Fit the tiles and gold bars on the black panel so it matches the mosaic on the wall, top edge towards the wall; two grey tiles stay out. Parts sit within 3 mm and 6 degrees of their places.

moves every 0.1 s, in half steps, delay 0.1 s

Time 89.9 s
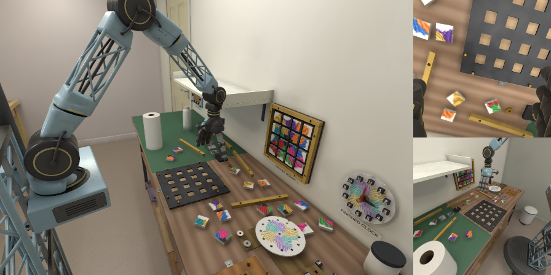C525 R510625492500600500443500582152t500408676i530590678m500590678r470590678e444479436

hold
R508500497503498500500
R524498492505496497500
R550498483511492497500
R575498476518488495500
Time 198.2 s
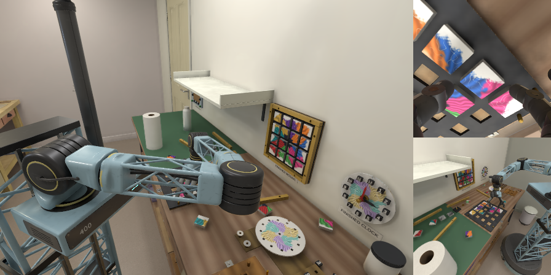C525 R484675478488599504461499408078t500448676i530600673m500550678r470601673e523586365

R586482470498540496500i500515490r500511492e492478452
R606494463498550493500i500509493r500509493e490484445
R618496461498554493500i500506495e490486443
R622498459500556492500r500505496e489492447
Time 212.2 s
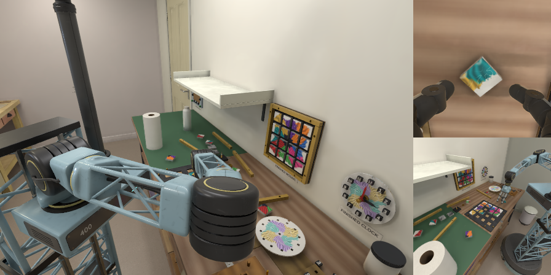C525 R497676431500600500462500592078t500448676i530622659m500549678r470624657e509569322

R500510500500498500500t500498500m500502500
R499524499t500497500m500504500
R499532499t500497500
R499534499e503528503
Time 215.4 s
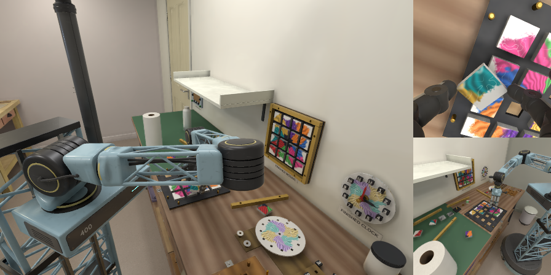C525 R488670477499600499431500573071t500452676i530599675m500546678r470604673e523571371

R476500623501472499500e497516623
R476500623503472500500r500499500e490516622
R474502622503474500500r500503498e484514617
R474506622503474500500e477516619
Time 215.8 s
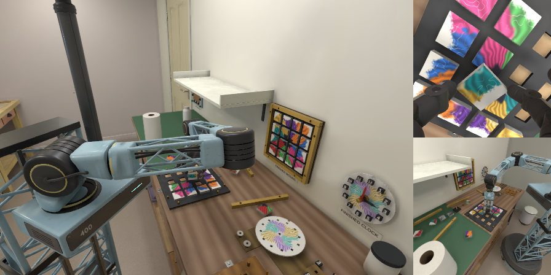C525 R483670503499600499418500557071t500452676i530598675m500546678r470605672e523574398

R475516615503474500500r500499500e475524606
R480526600503476500500r500499500e474528592
R486532573503484500500e477530571
R491530549501490499500r500497502e486522546
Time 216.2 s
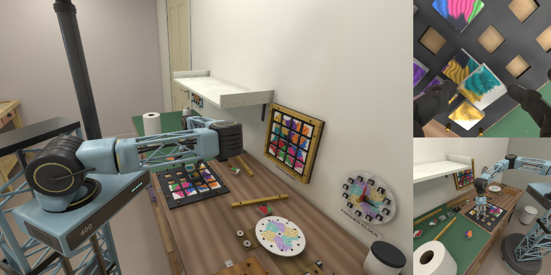C525 R478673527499600499409499540071t500452676i530598675m500546678r470605672e518579422

R497520527503494497500e491514525
hold
R500502500
R500500497r500500499
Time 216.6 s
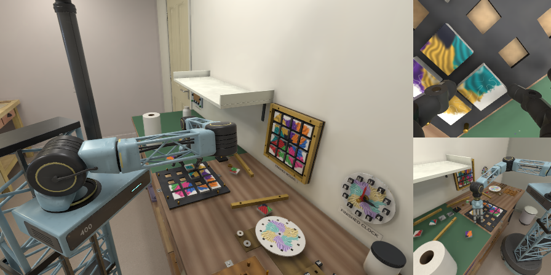C525 R477678535500600500407500535071t500452676i530598675m500546678r470602673e515582429

hold
R501502499r500500499
R503506500r500496502
R503512500
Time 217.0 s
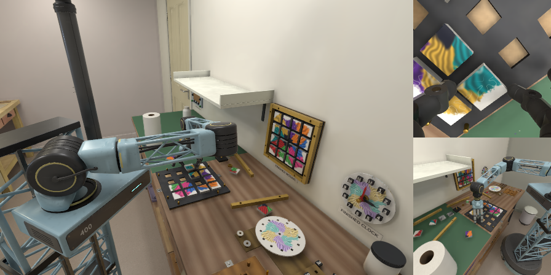C525 R477678534500600500407500536071t500452676i530598675m500546678r470602673e515582428

R501514501
R500512500
R499510499
R500508497
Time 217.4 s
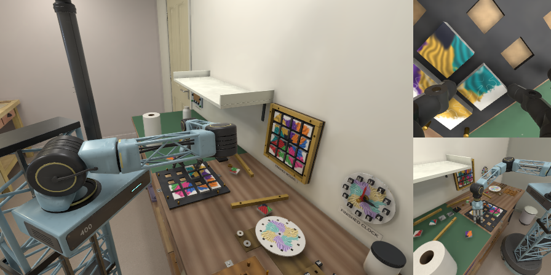C525 R477681535500600500407500536071t500452676i530598675m500546678r470598675e515583429

hold
R500500500
hold
hold
Rt500503500m500495500
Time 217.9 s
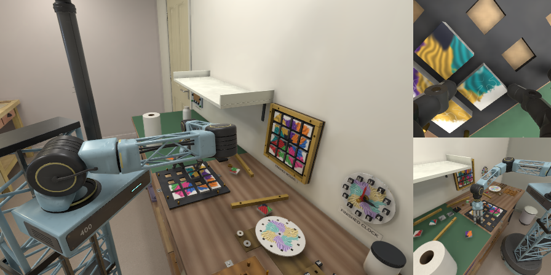C525 R477682535500600500407500536071t500452676i530598675m500546678r470597675e515584429

Rt500501500m500499500
Rt500499500m500501500
Rt500499500
Rt500499500m500501500
Rt500498500m500501500
Rt500497500m500502500
Rt500497500
R500490500
R500474500e501488501
R507464498499498499500i500502499r500502499e503486494
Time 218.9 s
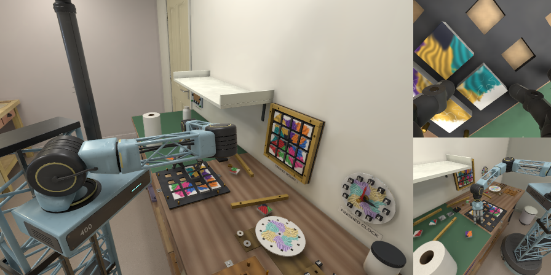C525 R477681535500600500407500536078t500448676i530598675m500549678r470597675e515583429

R515462498500496500500i500514492r500514492
R535470499500490500500t500501500i500517490r500517490
R559484500500486500500t500501500i500519487r500516490
R581494500500480500500i500514490r500515489e509504478
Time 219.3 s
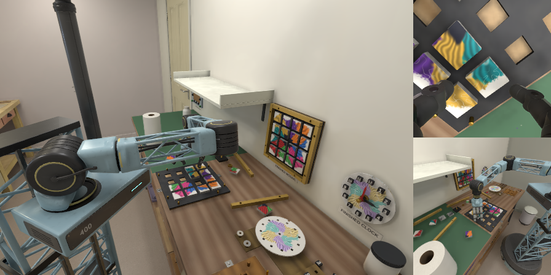C525 R481674535500600500405500532079t500448676i530608669m500550678r470608670e516580427

R600500499500476500500i500510492r500511491e509510475
R609500498500474500500i500506495e507506480
R612500501500472500500i500503497r500504497e506508481
R613496502501472499500i500502498e504504490
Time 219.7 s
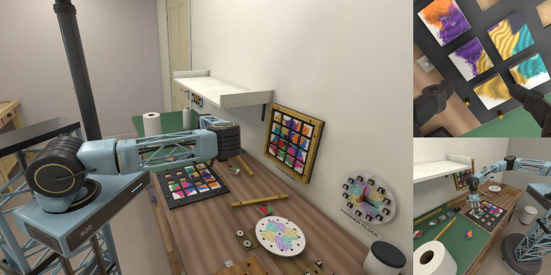C525 R500674534499600499401499516078t500448676i530623659m500550678r470622659e517581422

R610502499500472497500r500501499e503510494
R610502499500474497500e500508497
R610500499501474499500e499510501
R603500498501474499500e497510506
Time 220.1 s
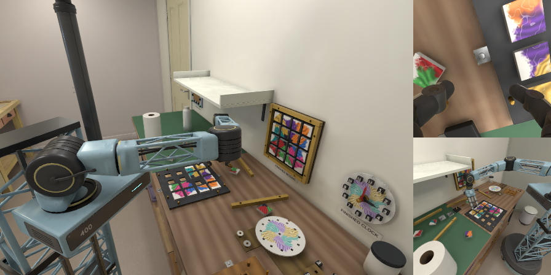C525 R524673535499600499400499495078t500448676i530624657m500550678r470624657e518583421

R589502499500478497500
R568504502500484497500
R545508500503488497500
R525512499
